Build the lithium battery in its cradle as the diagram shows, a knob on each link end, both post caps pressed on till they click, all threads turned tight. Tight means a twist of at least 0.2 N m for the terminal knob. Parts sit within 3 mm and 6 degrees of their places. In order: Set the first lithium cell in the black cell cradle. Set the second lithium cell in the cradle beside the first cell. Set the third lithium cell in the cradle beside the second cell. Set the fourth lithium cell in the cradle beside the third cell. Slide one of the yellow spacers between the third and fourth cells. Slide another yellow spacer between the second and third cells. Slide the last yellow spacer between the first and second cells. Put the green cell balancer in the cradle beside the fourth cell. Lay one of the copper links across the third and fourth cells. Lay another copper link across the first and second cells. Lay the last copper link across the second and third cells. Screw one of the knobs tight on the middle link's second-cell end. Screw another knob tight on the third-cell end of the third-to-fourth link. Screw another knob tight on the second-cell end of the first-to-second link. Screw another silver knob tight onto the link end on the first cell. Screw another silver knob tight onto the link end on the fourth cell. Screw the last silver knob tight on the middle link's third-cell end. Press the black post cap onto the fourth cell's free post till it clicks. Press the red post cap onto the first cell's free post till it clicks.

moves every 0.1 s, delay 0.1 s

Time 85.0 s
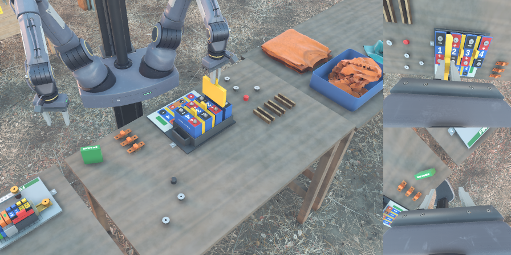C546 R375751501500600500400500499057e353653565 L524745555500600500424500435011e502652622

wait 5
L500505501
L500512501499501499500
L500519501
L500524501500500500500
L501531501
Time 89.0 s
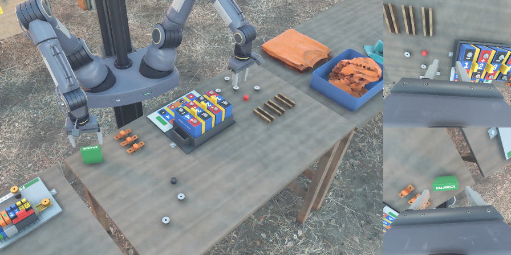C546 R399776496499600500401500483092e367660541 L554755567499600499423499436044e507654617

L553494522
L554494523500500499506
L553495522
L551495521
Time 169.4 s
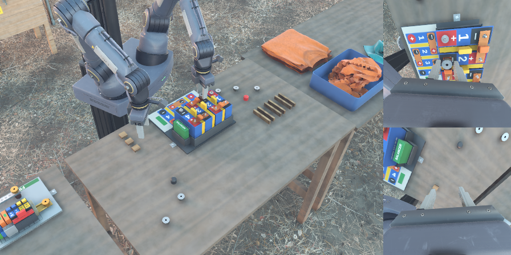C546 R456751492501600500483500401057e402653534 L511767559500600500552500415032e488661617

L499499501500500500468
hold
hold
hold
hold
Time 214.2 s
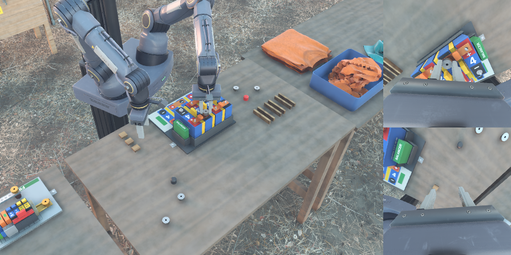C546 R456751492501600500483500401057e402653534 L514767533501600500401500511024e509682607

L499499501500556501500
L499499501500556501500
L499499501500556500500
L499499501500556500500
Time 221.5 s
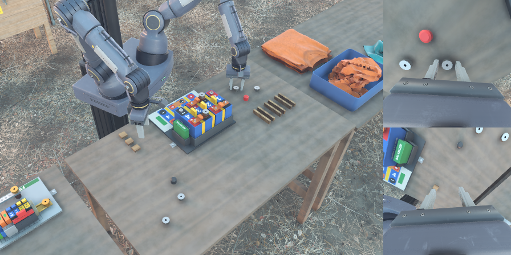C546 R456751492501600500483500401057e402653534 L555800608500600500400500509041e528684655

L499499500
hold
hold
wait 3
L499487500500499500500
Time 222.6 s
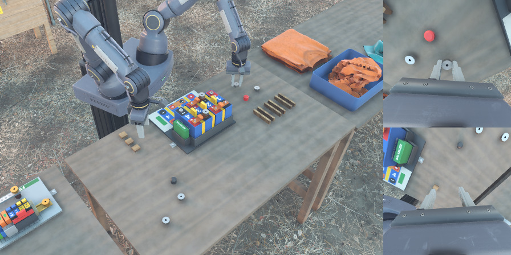C546 R456751492501600500483500401057e402653534 L554791606500600500400500501025e524678655

L486477469500463500500
L486482469500462500500
L486481469499461500500
L486482469499461500500
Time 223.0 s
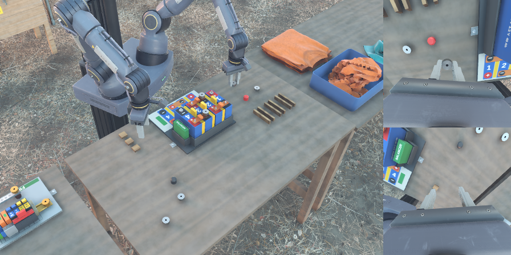C546 R456751492501600500483500401057e402653534 L548781594500600501412500452025e519673647

L485482469500461500500
L485482469500462500500
L486482470500463500500
L486482470499462500500
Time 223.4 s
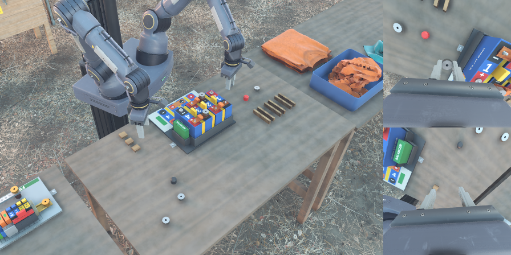C546 R456751492501600500483500401057e402653534 L543773581500600500451500413025e513669637

L486482470499462500500
L485482469499461500500
L485482469500461500500
L486482470500463500500
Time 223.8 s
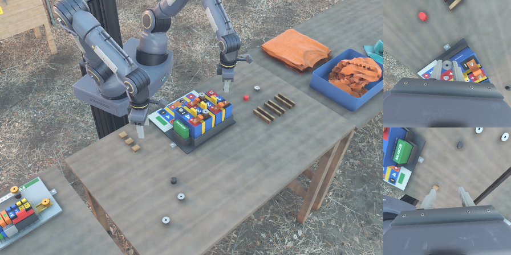C546 R456751492501600500483500401057e402653534 L537766567500600500505500400025e506667628

L486482470500463500500e487501478
L486482470500462500500e487502478
L486483470499461500500
L486488470499462500500
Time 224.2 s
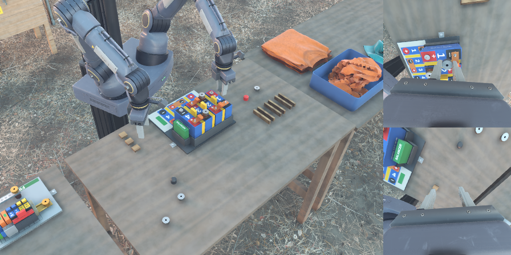C546 R456751492501600500483500401057e402653534 L531759554500600500556500417025e500667618

L487495473500465500500
L491508481500475500500
L495518491500488500500
L499515499499496500500
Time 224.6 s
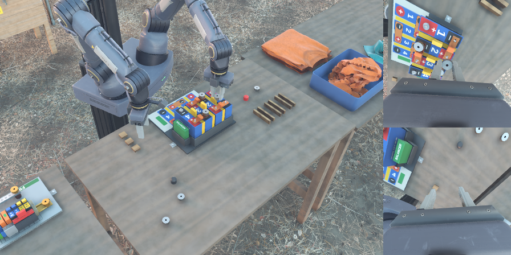C546 R455751491501600500483500401057e402653534 L526757543500600500588500452025e494669609

L500505501
hold
hold
hold
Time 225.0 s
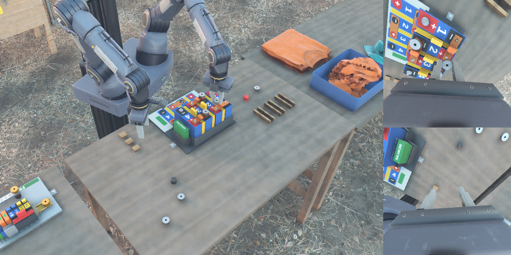C546 R456751492501600500483500401057e402653534 L526761542500600500589500455025e495670607

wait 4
L500499502
hold
hold
hold
L499505502501499500500
L498510502
L499510502
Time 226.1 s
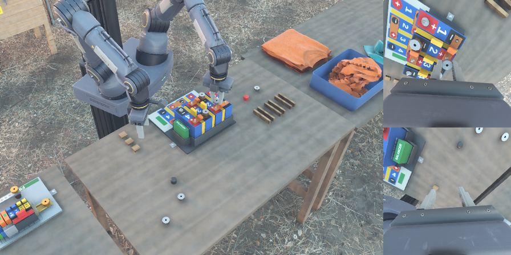C546 R456751492501600500483500401057e402653534 L526762542500600501590500456025e495671607

L499507502
L500505502
L500504502
L500504501
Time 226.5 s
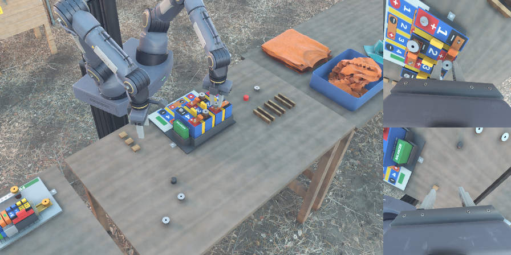C546 R456751492501600500483500401057e402653534 L525766542500600501590500456025e495672606

L500504501
hold
L500500502
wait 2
L500500502499523500500
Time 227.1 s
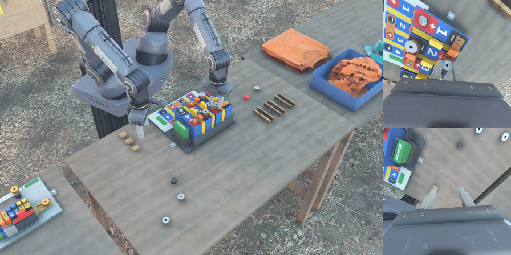C546 R456751492501600500483500401057e402653534 L525767542500600501590500456024e495672605

L500500502500547500500
L500500502500557500500
L500500502500558500500
L500500502500558500500e518507509
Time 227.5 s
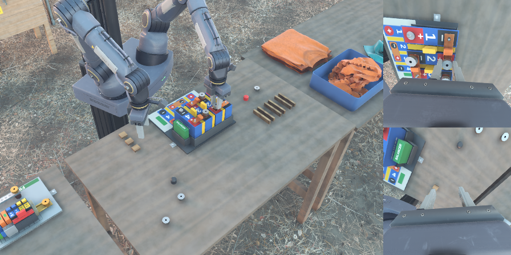C546 R456751492501600500483500401057e402653534 L525767542500600500556500417024e499673607

L499500502500559500500
L499500502500558500500
L499500502500558500500
L499500502501557500500
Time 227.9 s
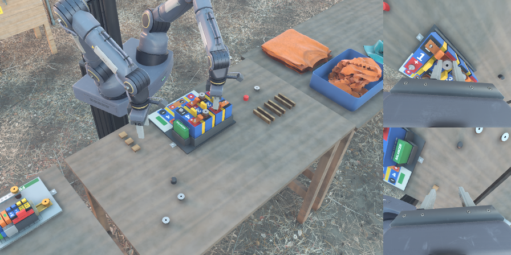C546 R456751492501600500483500401057e402653534 L525767542500600500464500407024e507676612

L500500502501557500500
L500500502500558500500
L500500502500558500500
L499500502501557500500e514512505
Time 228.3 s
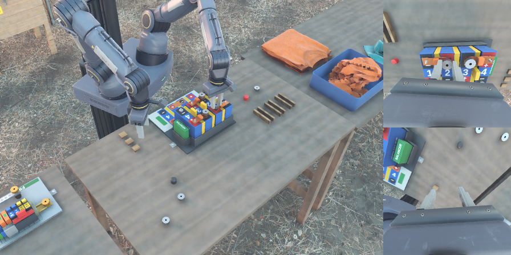C546 R456751492501600500483500401057e402653534 L525767542500600500411500454024e511678614

L499500502501559500500
L499500502500558500500
L499500502500557500500
L499500502501558500500
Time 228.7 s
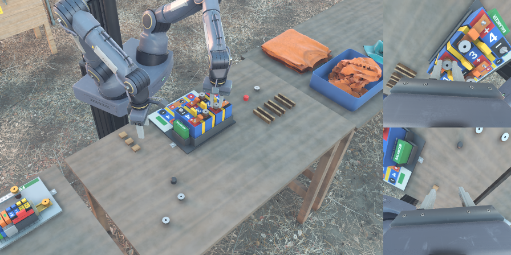C546 R456751492501600500483500401057e402653534 L526767542500600500406500535024e516682616

L499500501500559500500
L499500501500558500500
L499500501500558500500e511513503
L499500501500558500500
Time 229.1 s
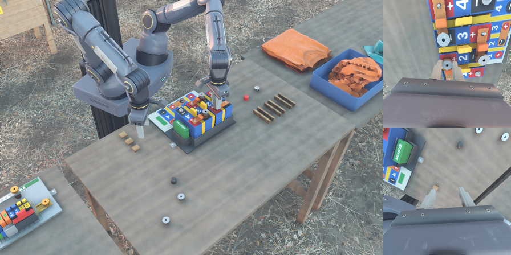C546 R456751492501600500483500401057e402653534 L526767542500600500463500593024e520686618

L499500501500559500500
L499499501500557500500
L499499501500556500500
L499499501500546500500
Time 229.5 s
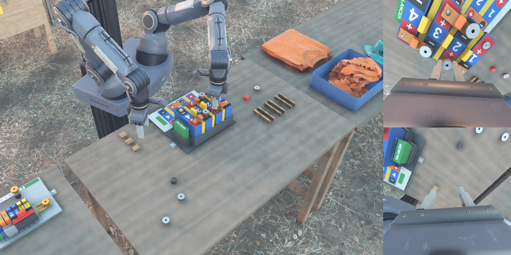C546 R456751492501600500483500401057e402653534 L526767542500600500545500589024e524691619

L499500501501534500510e506510500
L499499501500519500508
L499499501500507500500
hold
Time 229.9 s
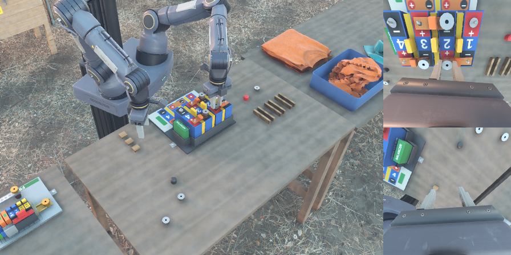C546 R456751492501600500483500401057e402653534 L526767542500600500583500556024e526694620

hold
hold
hold
L500500502
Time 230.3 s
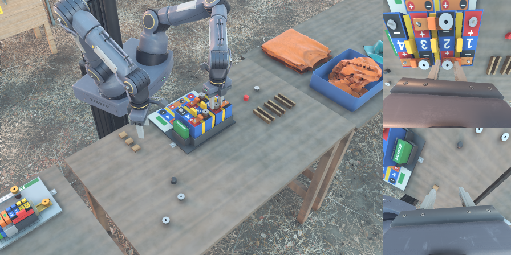C546 R456751492501600500483500401057e402653534 L525767542500600500583500555032e526694620

hold
hold
L500499501
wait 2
L499499501500492500500
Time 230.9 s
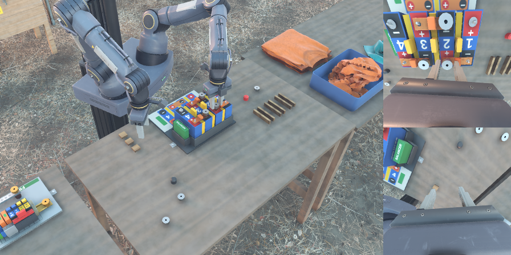C546 R456751492501600500483500401057e402653534 L526767542500600500583500556032e526694619

L500499502500482500500
L500499501500466500500
L499499501500452500500
L499499501500446500500
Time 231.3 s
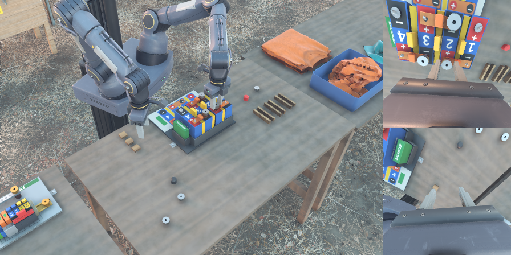C546 R456751492501600500483500401057e402653534 L526767542500600500566500575032e525692619

L500499502500445499500
L500499502500444499500e493492498
L499499501499444500500
L499499501499444500500
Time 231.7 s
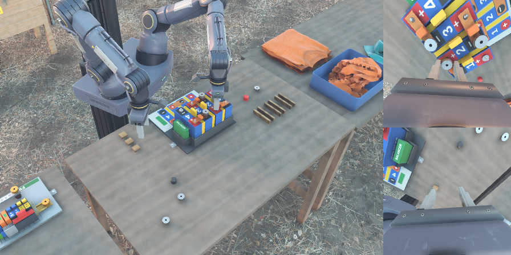C546 R456751492501600500483500401057e402653534 L526767542501600501492499600032e522688618

L499499501500443500500
L499500501500445500500
L500499501500444500500
L500499502500444500500e492493496
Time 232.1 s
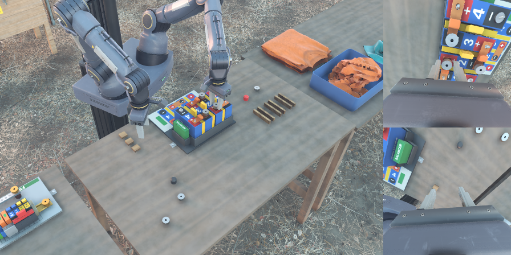C546 R456751492501600500483500401057e402653534 L525767542500600500422500563032e517684616

L500499501500444500500
L500500502500443500500
L499499501499444499500
L499499501499444499500
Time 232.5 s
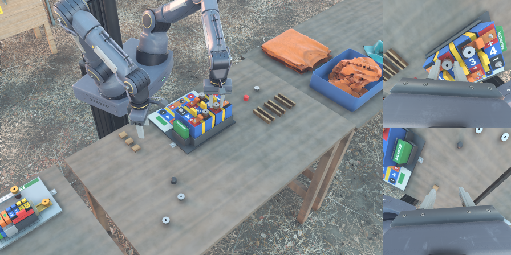C546 R456751492501600500483500401057e402653534 L526767542500600501401500486032e513680614

L499499502500444500500
L500499502500444500500
L500499501500444500500e490496494
L499499501499444500500
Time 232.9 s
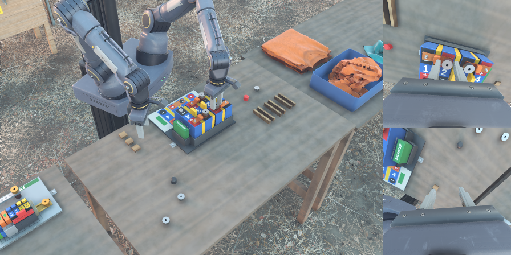C546 R456751492501600500483500401057e402653534 L526767542500600501442501418032e508676612

L500499502499443500500
L500499501500443500500
L499500501500445500500
L499500501500444500500
